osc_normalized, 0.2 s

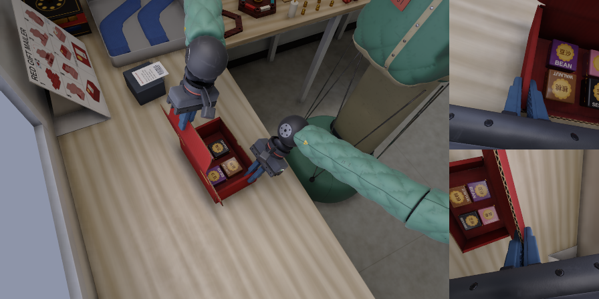R 882 -5 1048, 32 1 -95, 95 4 32, 2. L 739 133 843, 58 3 -81, 4 -100 0, 9. Base. Camera 1031 411 1694, -28 -41 -87, -87 49 5

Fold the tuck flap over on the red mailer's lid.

[0.051, 0.001, -0.052, 0.013, -0.349, -0.002, 1.00, 0.003, 0.000, -0.002, 0.000, 0.000, 0.000, 0.88, 0.000, 0.000, 0.000]
